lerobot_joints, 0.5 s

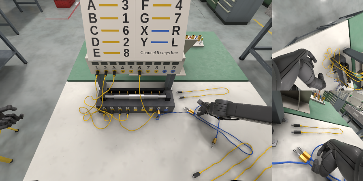R joints 72 66 -118 99 -148 39 -67, 463 -351 29, -2 30 -95, 79 -58 -20, 5, tips 14 27 91, 15 52 92, 5 37 63, -8 33 55, -18 33 50. L joints 104 107 -119 97 -50 68 -95, 357 441 239, 36 -92 -16, 0 -18 98, 23, tips 14 -15 91, 14 -64 92, 6 -37 62, -8 -34 55, -18 -33 50. Torso joints 865. Base. Head 0 53. Camera 127 1 677, 61 0 -80, 0 -100 0
{"right_j1.pos": 71.8, "right_j2.pos": 66.0, "right_j3.pos": -117.8, "right_j4.pos": 99.5, "right_j5.pos": -147.6, "right_j6.pos": 38.6, "right_j7.pos": -66.5, "right_grip.pos": 6, "right_thumb_x.pos": 14.4, "right_thumb_y.pos": 26.8, "right_thumb_z.pos": 90.7, "right_index_x.pos": 15.2, "right_index_y.pos": 52.2, "right_index_z.pos": 91.5, "right_middle_x.pos": 5.1, "right_middle_y.pos": 36.8, "right_middle_z.pos": 62.5, "right_ring_x.pos": -8.2, "right_ring_y.pos": 33.2, "right_ring_z.pos": 55.3, "right_little_x.pos": -17.9, "right_little_y.pos": 33.3, "right_little_z.pos": 49.9, "left_j1.pos": 103.8, "left_j2.pos": 107.3, "left_j3.pos": -119.4, "left_j4.pos": 96.9, "left_j5.pos": -50.4, "left_j6.pos": 67.9, "left_j7.pos": -95.1, "left_grip.pos": 29, "left_thumb_x.pos": 13.6, "left_thumb_y.pos": -14.5, "left_thumb_z.pos": 90.7, "left_index_x.pos": 13.5, "left_index_y.pos": -63.9, "left_index_z.pos": 91.5, "left_middle_x.pos": 5.5, "left_middle_y.pos": -36.7, "left_middle_z.pos": 62.2, "left_ring_x.pos": -8.4, "left_ring_y.pos": -34.1, "left_ring_z.pos": 55.1, "left_little_x.pos": -18.0, "left_little_y.pos": -33.0, "left_little_z.pos": 50.1, "t1.pos": 864.8, "forward.pos": 0.0, "left.pos": 0.0, "turn_left.pos": 0.0, "pan.pos": -0.1, "tilt.pos": 52.6}

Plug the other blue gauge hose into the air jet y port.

{"right_j1.pos": 67.8, "right_j2.pos": 61.6, "right_j3.pos": -118.0, "right_j4.pos": 94.0, "right_j5.pos": -152.8, "right_j6.pos": 35.7, "right_j7.pos": -62.8, "right_grip.pos": 6, "right_thumb_x.pos": 14.4, "right_thumb_y.pos": 26.7, "right_thumb_z.pos": 90.7, "right_index_x.pos": 15.2, "right_index_y.pos": 52.4, "right_index_z.pos": 91.6, "right_middle_x.pos": 5.9, "right_middle_y.pos": 36.9, "right_middle_z.pos": 62.3, "right_ring_x.pos": -8.3, "right_ring_y.pos": 33.4, "right_ring_z.pos": 55.2, "right_little_x.pos": -17.8, "right_little_y.pos": 33.1, "right_little_z.pos": 50.1, "left_j1.pos": 103.8, "left_j2.pos": 107.3, "left_j3.pos": -119.4, "left_j4.pos": 96.9, "left_j5.pos": -50.4, "left_j6.pos": 67.9, "left_j7.pos": -95.1, "left_grip.pos": 29, "left_thumb_x.pos": 13.2, "left_thumb_y.pos": -13.7, "left_thumb_z.pos": 91.4, "left_index_x.pos": 13.5, "left_index_y.pos": -64.3, "left_index_z.pos": 91.5, "left_middle_x.pos": 5.5, "left_middle_y.pos": -36.7, "left_middle_z.pos": 62.3, "left_ring_x.pos": -8.6, "left_ring_y.pos": -34.2, "left_ring_z.pos": 54.3, "left_little_x.pos": -17.8, "left_little_y.pos": -33.1, "left_little_z.pos": 49.6, "t1.pos": 865.0, "forward.pos": 0.0, "left.pos": 0.0, "turn_left.pos": 0.0, "pan.pos": -0.1, "tilt.pos": 52.6}
